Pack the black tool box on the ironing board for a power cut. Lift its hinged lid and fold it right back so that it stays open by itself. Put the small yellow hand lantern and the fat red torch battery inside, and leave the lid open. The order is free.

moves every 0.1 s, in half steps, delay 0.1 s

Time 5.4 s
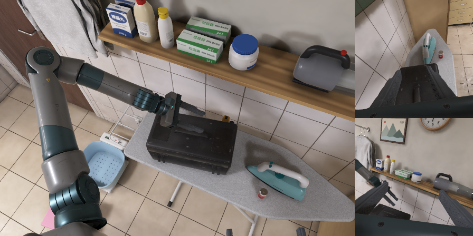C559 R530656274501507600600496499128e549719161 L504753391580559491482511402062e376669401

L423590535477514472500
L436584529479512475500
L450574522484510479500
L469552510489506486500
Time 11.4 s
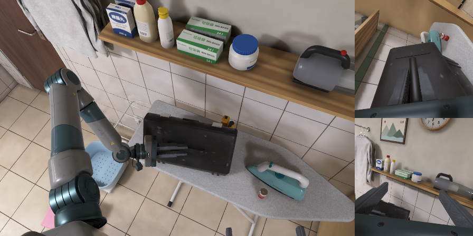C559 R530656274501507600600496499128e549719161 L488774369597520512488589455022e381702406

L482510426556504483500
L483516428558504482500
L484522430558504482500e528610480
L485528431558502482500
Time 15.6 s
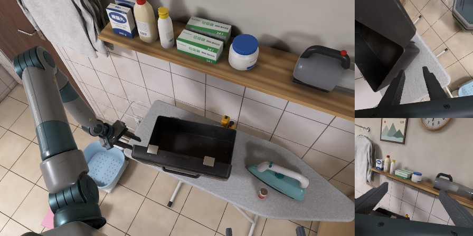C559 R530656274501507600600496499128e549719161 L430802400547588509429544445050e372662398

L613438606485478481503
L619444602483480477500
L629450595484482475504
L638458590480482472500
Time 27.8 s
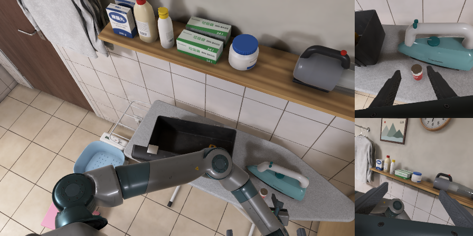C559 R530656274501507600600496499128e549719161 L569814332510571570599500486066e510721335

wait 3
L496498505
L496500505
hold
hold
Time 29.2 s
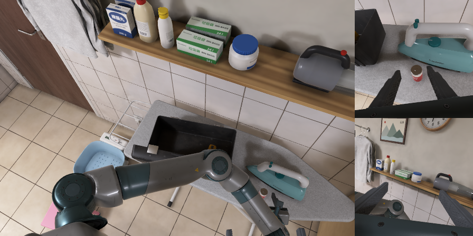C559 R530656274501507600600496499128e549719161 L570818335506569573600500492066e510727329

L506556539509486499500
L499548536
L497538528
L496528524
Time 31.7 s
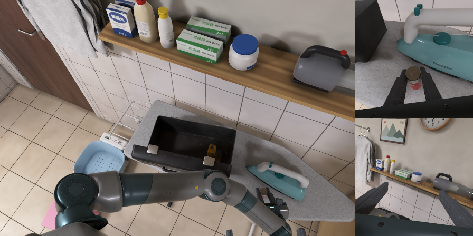C559 R530656273501507600600496499128e549719161 L572830343501565576600500499032e508737322

L502454492499506503500
L510420482498516508500e515434535
L518394472494528513500e523410544
L524380471490542518500
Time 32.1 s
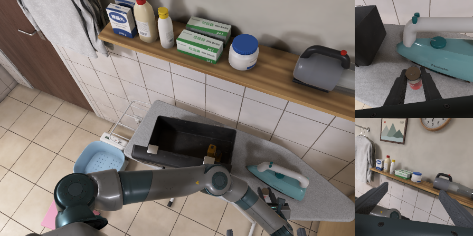C559 R530656274501507600600496499128e549719161 L573821340504566575600503492032e510729327

L527376476487552520500
L523382492484560520500
L519390514483562518500
L508400542483564514500
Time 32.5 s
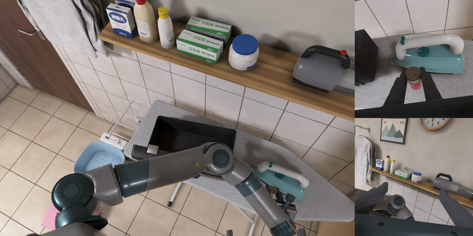C559 R530656273501507600600496499128e549719161 L578803338518572567592511463032e510711342

L499408565481566507500
Re499504503 L487414587481566500500e406402669
L473420603480566494500e378410677
L459428614481564489500e348430682
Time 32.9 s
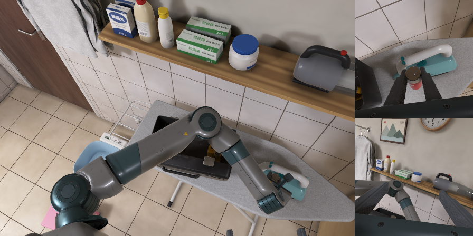C559 R530656274501507600600496499128e549719161 L577790349537578550573508433032e498695367

L445436623483564485500e320450679
L432446624485562481500e301468664
L419456623488562477500
L406468617490560473500
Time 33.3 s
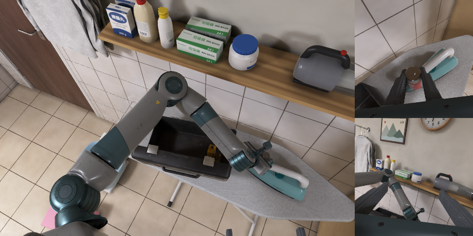C559 R530656274501507600600496499128e549719161 L569781368557578527547496412032e469688394

L394478610493558471500
L380494598499554472500
L369508585502552473500e286538555
L362528569505548478500e307542533
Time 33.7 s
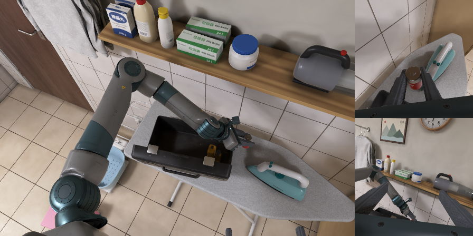C559 R530656274501507600600496499128e549719161 L552779385573569506518489402032e434691408

L357544555505546482500
L358562541508542486500
L360576530508540490500
L371584518508536495500
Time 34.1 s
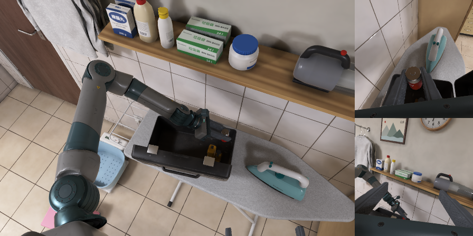C559 R530656274501507600600496499128e549719161 L530788393578562490494492401032e408697410

L382588509511532498500
L398590503510528501500
L410592500508524502500
L421590498507522503500
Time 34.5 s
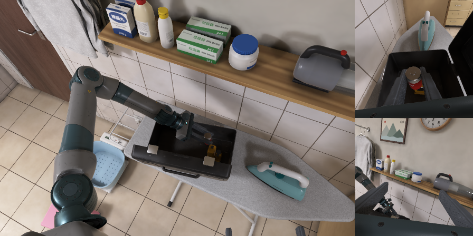C559 R530656274501507600600496499128e549719161 L513802394576562481477497403032e398703409

L430594497507520503500
L436602496507518503500
L446602494505514504500
L461588494
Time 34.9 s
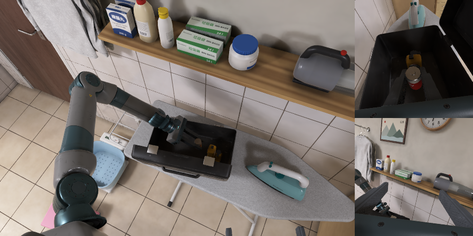C559 R530656274501507600600496499128e549719161 L503818394573564475467499405032e398710408

L476568496502504503500
L488550496
L493532497503502501500
L495518496
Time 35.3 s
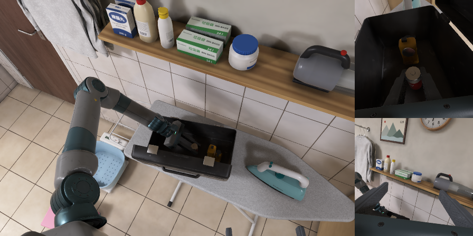C559 R530656274501507600600496499128e549719161 L501827394571565474466500406032e400716408

hold
hold
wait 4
L501496494
hold
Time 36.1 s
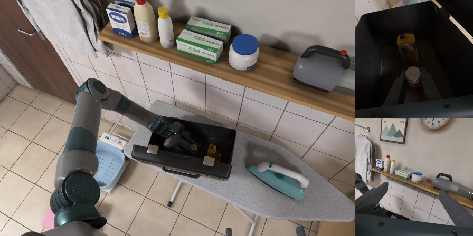C559 R530656274501507600600496499128e549719161 L500829394571565474465500406032e400717407

hold
hold
hold
L499498498500500500528
hold
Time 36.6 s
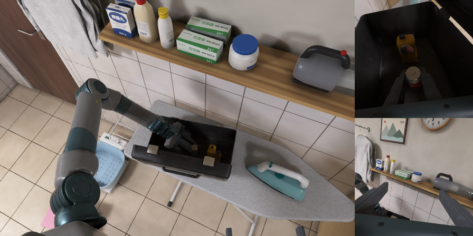C559 R530656274501507600600496499128e549719161 L501829393571565474465500406032e400717407

hold
L498498497
L496488498
L490472499
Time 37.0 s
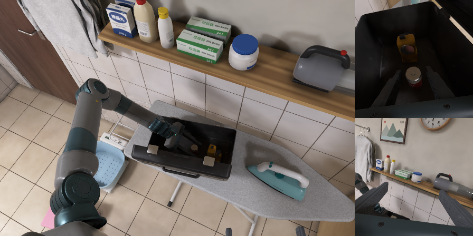C559 R530656274501507600600496499128e549719161 L501828393571565474465500406060e401717407

L483446504
L475418506
L468394509499500498500
L459374510
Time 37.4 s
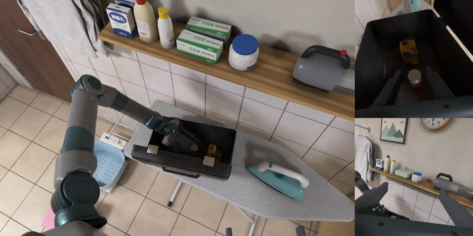C559 R530656274501507600600496499128e549719161 L498818395571565474465500406060e395709408

L453364511498500494500
L446356516499500491500
L442354518500500488500
L444354517498502489500e388442465
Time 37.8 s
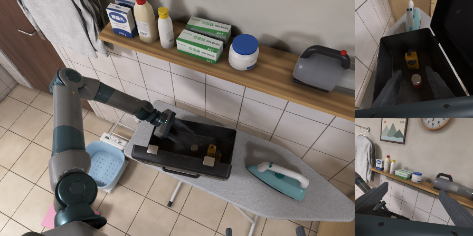C559 R530656274501507600600496499128e549719161 L490797397574563474466501406060e379697405

L450366515
L460386511
L472418508
L483452504
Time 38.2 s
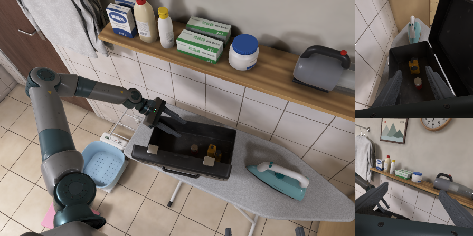C559 R530656274501507600600496499128e549719161 L483778400575560473465502406060e365689400

L493476500
hold
hold
hold
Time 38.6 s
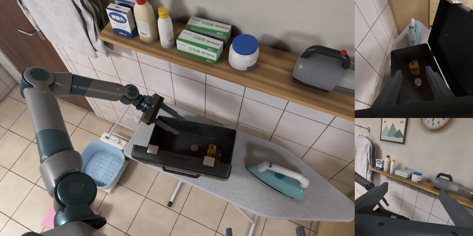C559 R530656274501507600600496499128e549719161 L483776400575560473465501406060e364687399

hold
hold
hold
hold
hold
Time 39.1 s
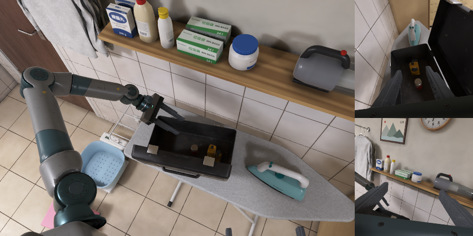C559 R530656274501507600600496499128e549719161 L483776400575560473465501406060e364688399

hold
hold
L498498497502500499500
hold
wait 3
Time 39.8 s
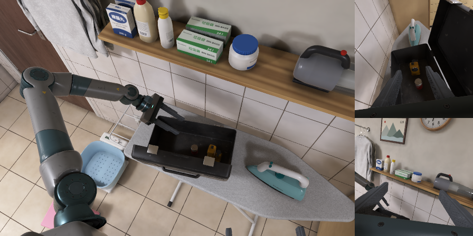C559 R530656274501507600600496499128e549719161 L483776400575560473465502406060e364688399

hold
hold
hold
hold
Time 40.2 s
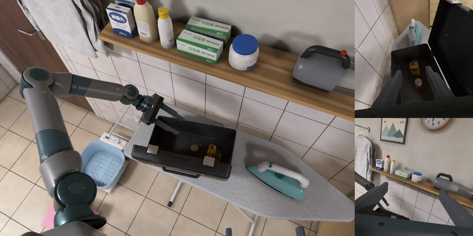C559 R530656274501507600600496499128e549719161 L483776400575560473465502406060e363688399

done
